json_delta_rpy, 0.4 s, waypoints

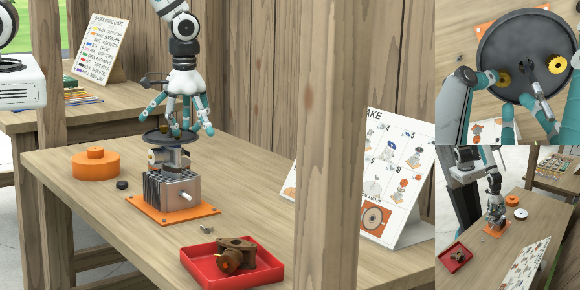R 503 -70 960, 0 0 -100, 84 54 0, 39, tips 0 -31 149, 113 -37 129, 15 20 147, -15 21 147, -111 -36 131. Base. Camera 32 -1671 1395, 32 91 -28, 94 -33 0

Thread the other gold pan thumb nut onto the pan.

{"arm": {"position": {"x": -2.9, "y": -8.2, "z": 6.2}, "rotation": {"roll": 0.2, "pitch": -0.1, "yaw": -0.5}, "grip": 0.22, "thumb": {"thumb_x": 0.0, "thumb_y": 6.9, "thumb_z": -2.4}, "index": {"index_x": -0.4, "index_y": 0.2, "index_z": 0.4}, "middle": {"middle_x": -0.4, "middle_y": -0.7, "middle_z": 0.5}, "ring": {"ring_x": -0.7, "ring_y": 0.3, "ring_z": -0.2}, "little": {"little_x": -1.3, "little_y": -0.2, "little_z": -1.5}}, "base": {"forward": -0.3, "left": 0.4, "turn_left": 0.1}}
